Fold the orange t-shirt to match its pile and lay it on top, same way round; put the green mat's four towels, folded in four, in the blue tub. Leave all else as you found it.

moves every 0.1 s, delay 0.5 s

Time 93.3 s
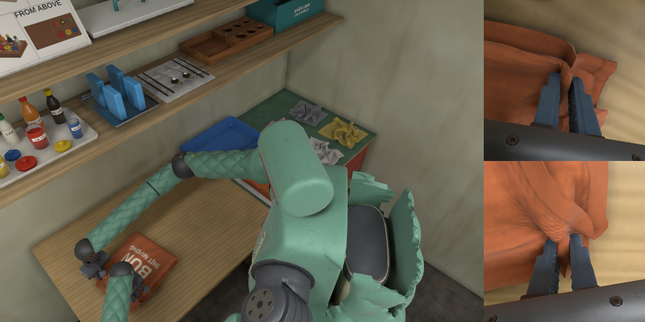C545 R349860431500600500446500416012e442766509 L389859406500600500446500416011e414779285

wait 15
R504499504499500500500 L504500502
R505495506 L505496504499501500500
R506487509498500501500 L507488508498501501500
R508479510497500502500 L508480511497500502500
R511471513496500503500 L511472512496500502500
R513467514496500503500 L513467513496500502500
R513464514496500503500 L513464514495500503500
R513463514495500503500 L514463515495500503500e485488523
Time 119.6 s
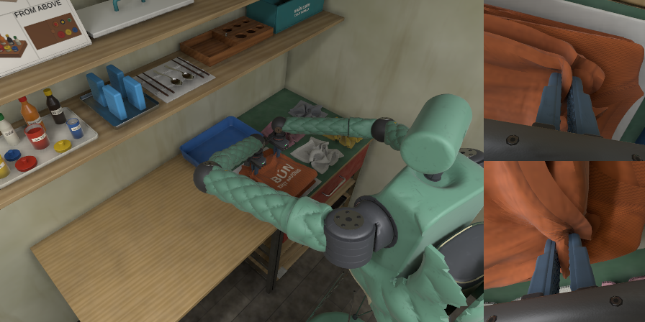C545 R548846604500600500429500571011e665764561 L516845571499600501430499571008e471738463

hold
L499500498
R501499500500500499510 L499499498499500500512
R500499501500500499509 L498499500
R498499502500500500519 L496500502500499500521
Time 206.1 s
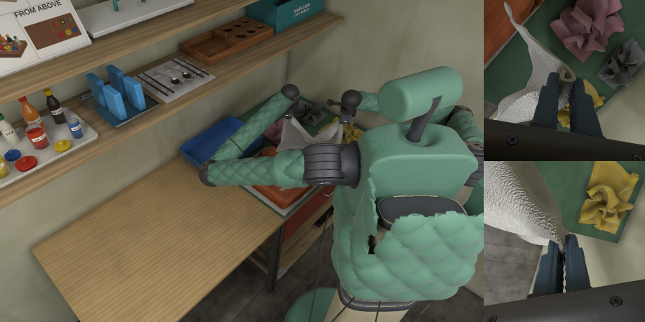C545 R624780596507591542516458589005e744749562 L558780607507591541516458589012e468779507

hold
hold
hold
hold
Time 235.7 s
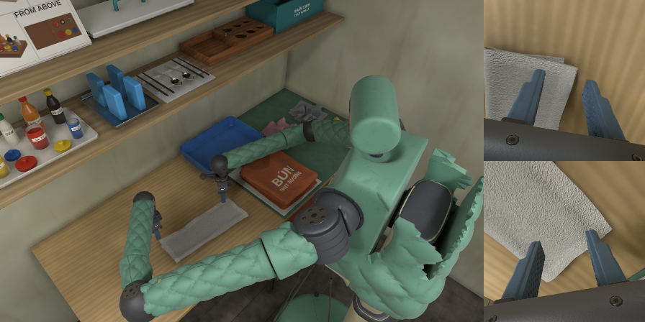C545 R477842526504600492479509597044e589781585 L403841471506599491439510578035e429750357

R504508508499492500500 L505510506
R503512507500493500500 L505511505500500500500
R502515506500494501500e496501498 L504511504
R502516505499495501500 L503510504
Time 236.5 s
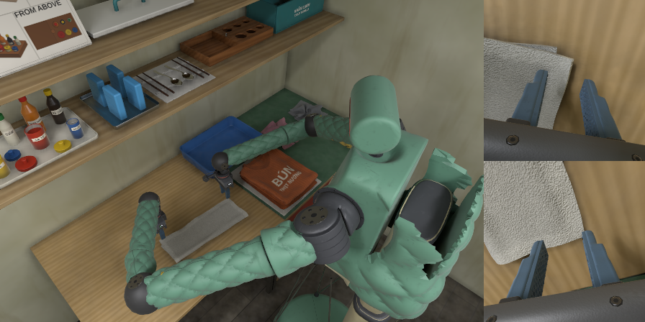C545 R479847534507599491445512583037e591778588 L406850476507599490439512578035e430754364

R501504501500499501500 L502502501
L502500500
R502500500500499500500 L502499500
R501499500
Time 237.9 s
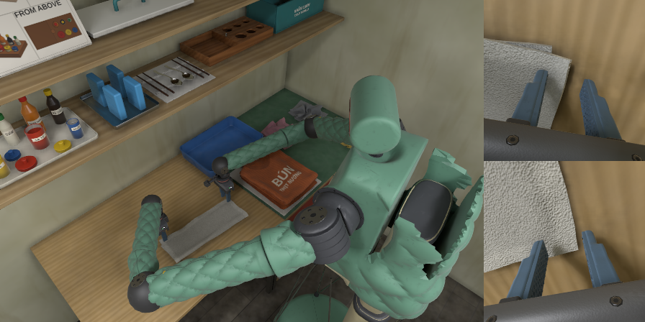C545 R479856535508599490439513578037e591780587 L407856478507599490439512578035e431758366

R502499500
hold
hold
L501498500500500499500
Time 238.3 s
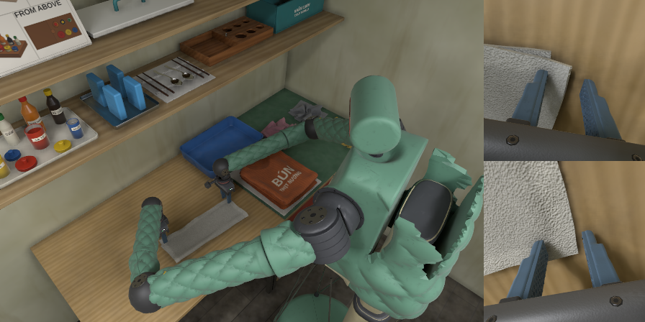C545 R480859536508599490439513578037e592781586 L407859477507599490439512578035e431759367

L501499500
R501500500 L502500500
R501501500 L502500500
R502501500 L502500500
R502501500 L502501500
R502501500
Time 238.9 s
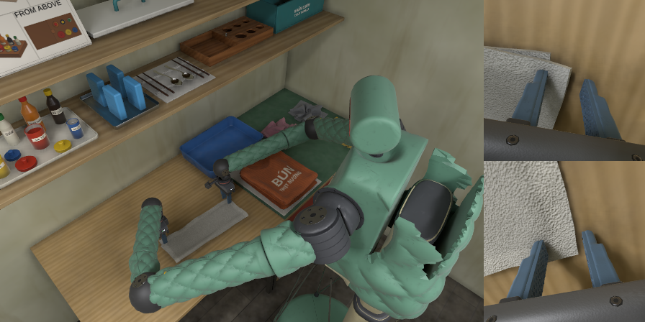C545 R480859536508599490439513578037e592781586 L407859477508599490439512578035e431759367

R501501500 L501500500
R501501500 L501500500
hold
hold
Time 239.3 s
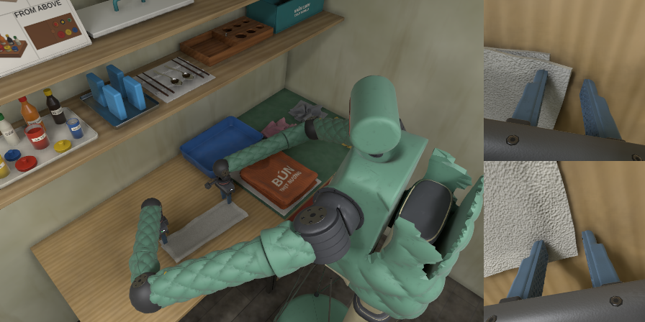C545 R480860535508599490439513578037e592781586 L407860477508599490439513578035e431759367

L501500499
R501501500
R501501500500500501493 L502500500500500501495
hold
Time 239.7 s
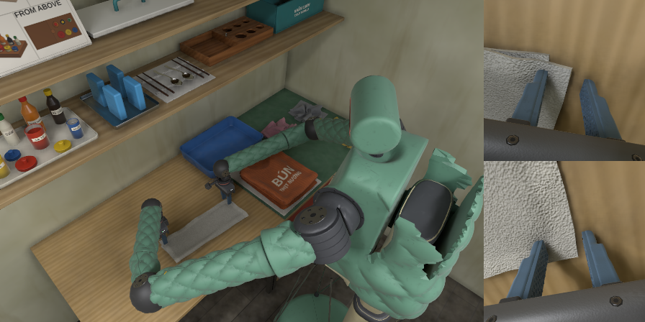C545 R480861535508599490439513578037e592782586 L407861477508599490439513578035e431760367

R502500500
L501500500
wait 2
R502501500501500500493 L501501499500500500493
R502501499 L502500498
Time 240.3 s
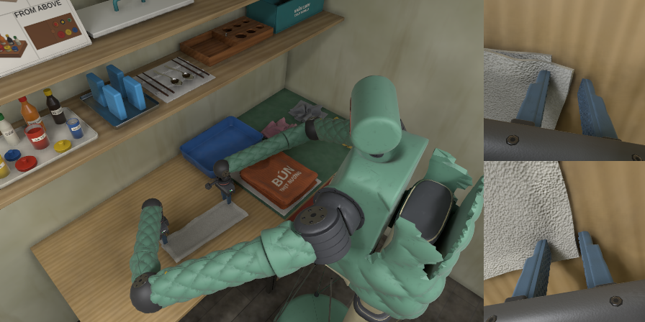C545 R480861535507599490439512578030e592782586 L407861477508599490439512578030e431760367

R503501498500500500493 L503500498500500500494
R504500497 L503500497
R504500498500500500494 L503500497500500501494
R504501497 L504500497
R503501497501500501497 L504500497500500500496
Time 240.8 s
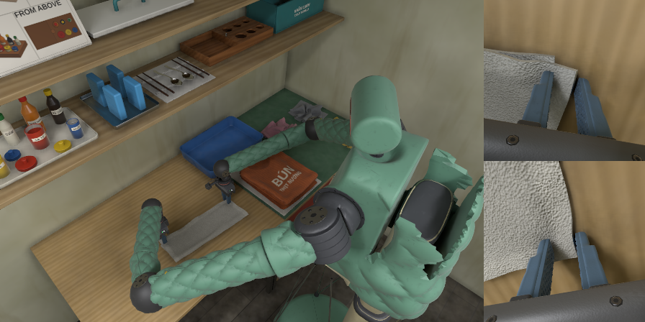C545 R480861535508599490439512578024e592782586 L407861476508599490439513578024e431760367

R504500497 L504500496
R504500498500500500500 L503501497500499500495
R504500498 L503500497
R503500497 L503500497
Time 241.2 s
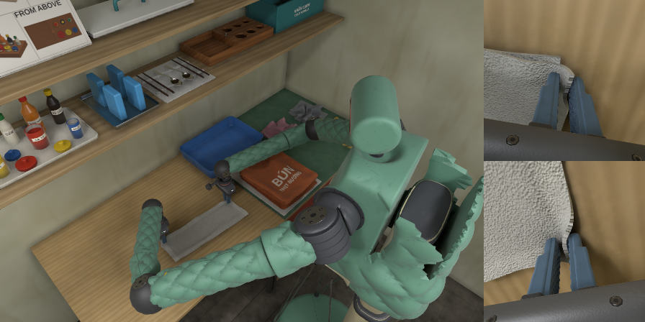C545 R481861534508599490439513578011e593782586 L408860476508599490439513578012e431760366

L503500497
hold
R502501499
hold
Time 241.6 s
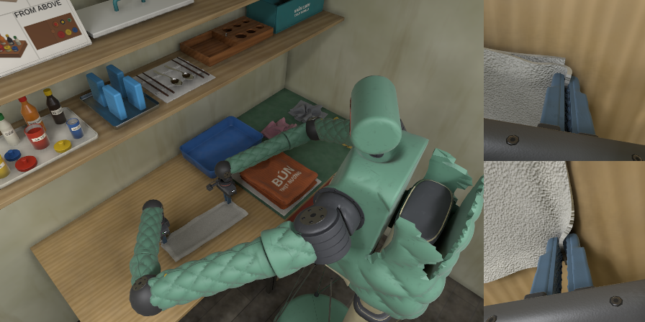C545 R482860533507599491439512578007e593782586 L408860475508599490438513578003e432760365

hold
R502499500 L502499500
R502496499 L503496499
R503492498 L504492498
R504486496500500500495 L504487496
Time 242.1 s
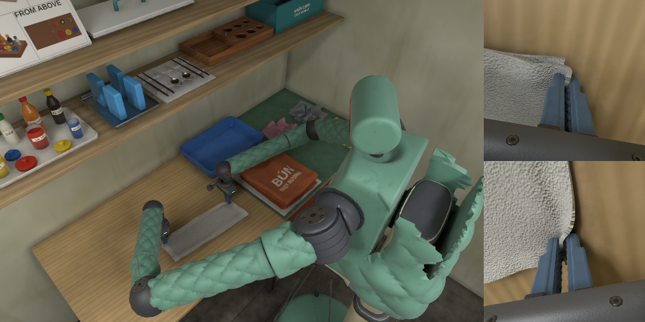C545 R482861533507599491439512578007e593782586 L409860474508599490438513578003e432759364

R507481494 L506481494
R509478491 L509476491
R515475486499500499500 L513473487499501499500
R520472481498500498500 L516471482498501499500
R522473478497500498500 L518472479497500498500
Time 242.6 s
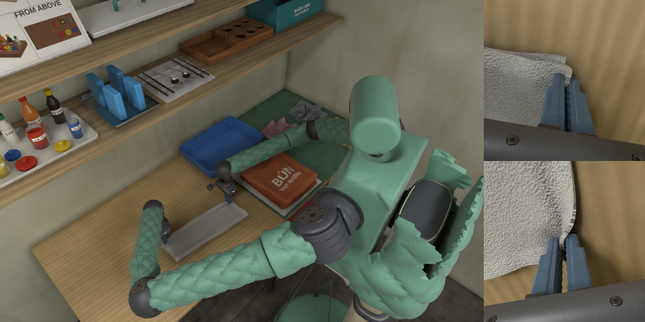C545 R483858532508599491439512578006e594782586 L410858473508599490438513578003e431758362

R523475476497500498500 L519474477497500498500
R522479478498500498500 L518479478498500498500
R520483480498500498500 L517483480498500498500e500491489
R517487482498500498500 L515487483497500498500
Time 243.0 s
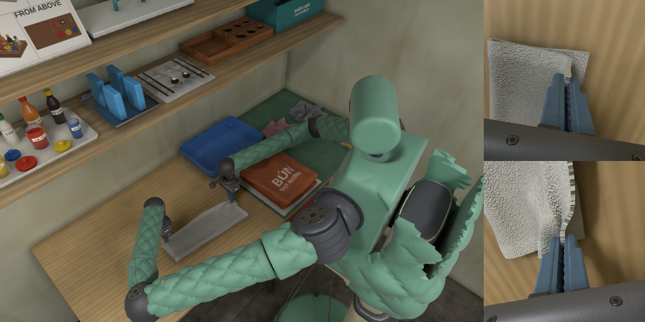C545 R489848526509599489439514578003e596780588 L414847467508599489439514578003e431753354

R515491485498500498500 L513489485
R511494490 L509493489
R507496494 L506496494499500499500
R504498498499500500500 L503498498
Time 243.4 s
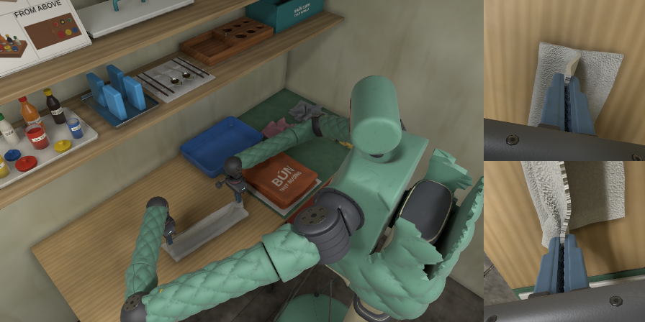C545 R497838516511598486440518578003e599779589 L422838458511598486439518578003e432748345

hold
R502499500 L501498500
hold
hold
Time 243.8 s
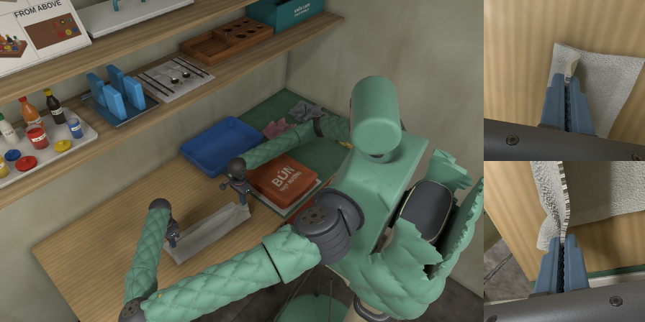C545 R501836511512598484440520577003e600780589 L425835453512598484440520577003e432746341

hold
hold
R500499502499500499500e494497500 L500499501499500500500
R499499503498500498500 L499499502498500499500
R497499505497500497500 L497499504496501498500
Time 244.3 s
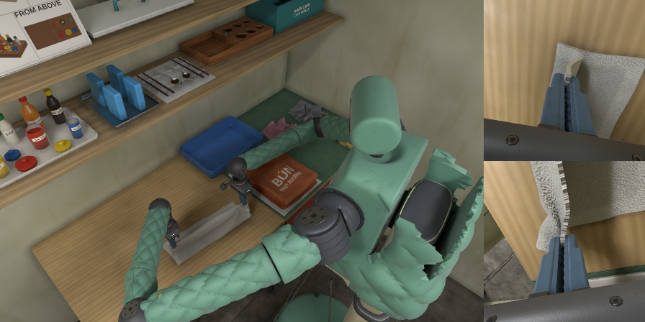C545 R502836511512598484440521577003e601780589 L425835453513598484440521577003e432746341

R496500506495500496500 L495499506494501496500
R494501509493500495500 L493500509493500495500
R492502510492500494500 L492502511492500494500
R492504511491501493500 L491504511491501493500
R492507510491501493500 L491506510491501493500
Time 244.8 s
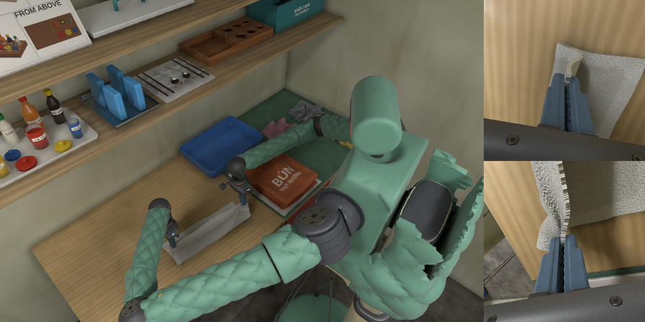C545 R501836511514597482440523577003e600779589 L425835453514598483440522577003e432746342

R492511510491500493500 L491511510490501494500
R492515510491500493500 L492515510490501494500
R492518510491501493500 L492518511491501494500
R493519510492501493500 L492519510492501494500
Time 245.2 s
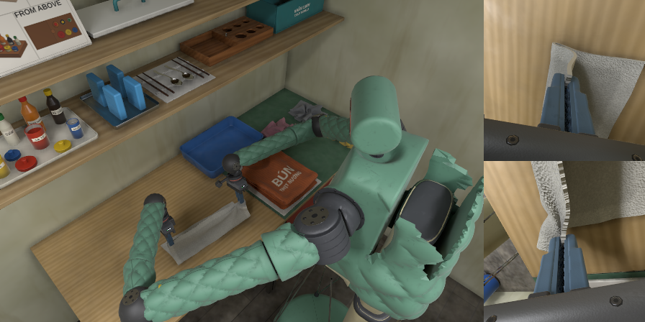C545 R498837515522593471443536574003e598780588 L421837458522593472443536574003e429749355

R493520509493500494500 L492520509492501494500
R493519508494500495500 L493519508493501496500e503513543
R495518507495500496500 L494518507494500497500e505512538
R496515506496500497500 L495515506495500497500e506512535
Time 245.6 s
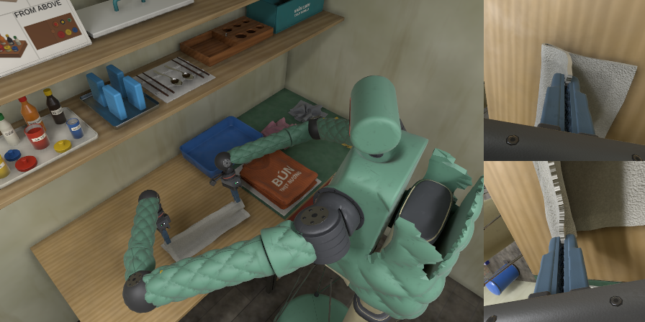C545 R494842519530587460447550569003e595782586 L417841461530587460448550569003e429753366

R498510504497500498500 L498510504e505510528
R500506501 L500506502498501499500
R501502500 L500502500
hold
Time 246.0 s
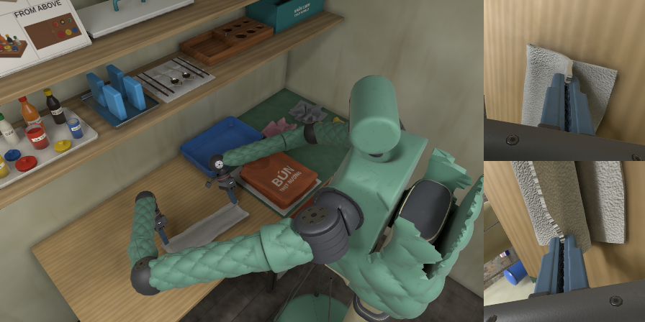C545 R490852523538577449453563562003e590787581 L413852466537578449454563562003e430759384

R501499501500500499500
hold
hold
hold
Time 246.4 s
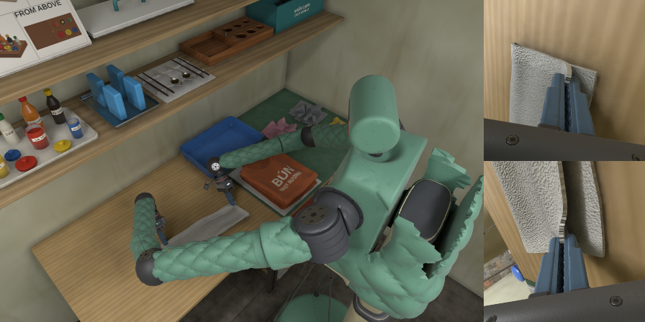C545 R489856525540575446455567559003e589788579 L412856468539574446456567560003e431761389

hold
L501498499
L501498498
hold
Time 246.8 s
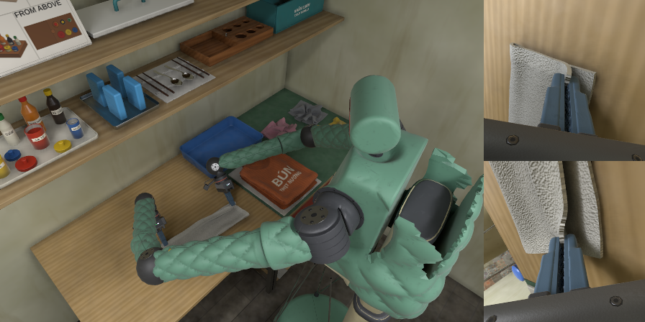C545 R488856525540574446456567560003e588788579 L411856468539574446456567560003e431761390

hold
hold
R501496501 L501498500
R500492502
R499489504 L500497501
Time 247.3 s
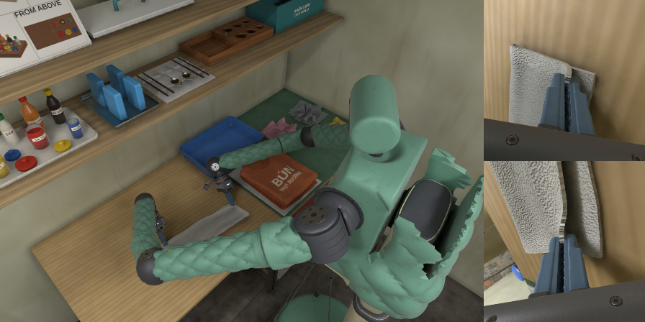C545 R488856525540574447456567560003e588788579 L411856468539574446456567560003e431761389

R498488505 L500496501
R497492505 L500497501
R497496504 L500498501
R498501504 L500499501
R498504504 L500499500
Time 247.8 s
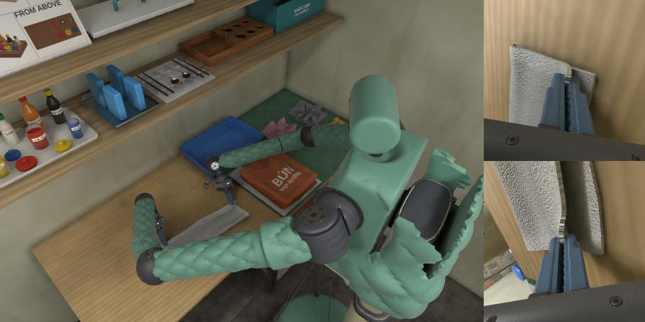C545 R488854526540574447456567560003e588787580 L411856468539574446456567560003e431761389

R499505503 L500500500
R501505502 L501500500
hold
hold
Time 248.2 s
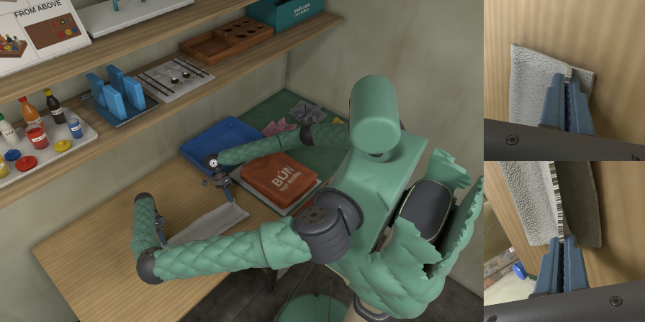C545 R486852528540574446456567559003e587786580 L411856468539574446456567560003e431761390

R501498500
hold
R501499500500500500510 L501498499500500500510
R503498498500500500506 L502497498500500500506
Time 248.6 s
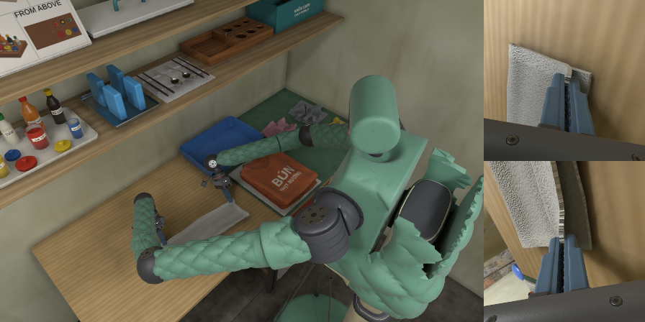C545 R486855529540574446456567560003e586787579 L410856468539574446456567560003e431761390

R504497496500500500521 L504496496500500500521
R505495496 L505495495
R505493496500500500527 L505493496500500500530
R503492498 L503492498
R500492501500500500539 L500492501500500500518
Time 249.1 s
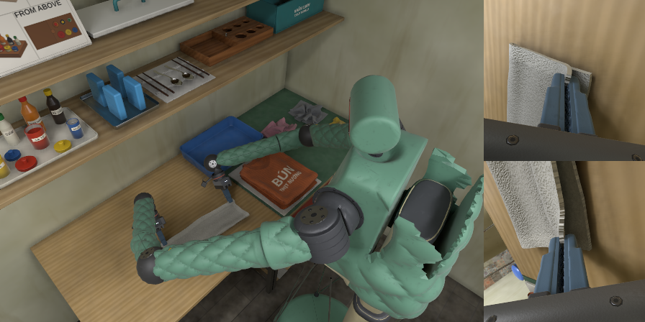C545 R486855528540574447456567560007e586787579 L411856468539575446456567560010e431761390

R496493506 L497492506
R493493510500500500540e487493500 L494492511500500500504
R494494511499500500524 L493493511
R496495509 L495494509
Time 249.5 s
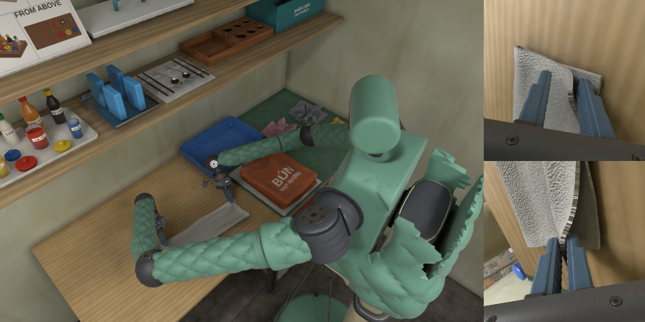C545 R487853527540574447456567560007e587787580 L412855467539575446456567560037e431761387

R498496504
hold
hold
hold
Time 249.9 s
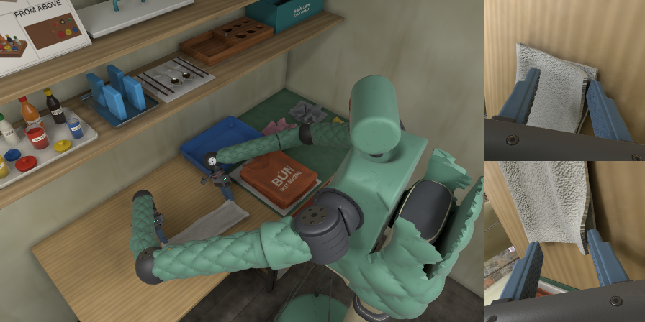C545 R484850530540574446456567559050e585785581 L409852470539574446456567560050e431760391

R501499500501501500500 L501498500
R500498499501502500500
R499496498502503500500 L500496500501500501500
R499495498503505500500 L500495500502501502500
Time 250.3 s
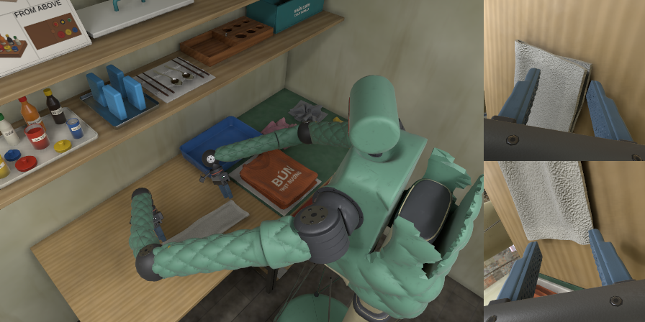C545 R483850532540574446456567559050e585784581 L409851471539574446456567560050e431760392

R498493497504507500500 L500493499503501502500
R498492495505508500500 L500493499504501502500
R496491493506510500500 L499492498504502502500
R494490493506512500505 L499491498505502502500
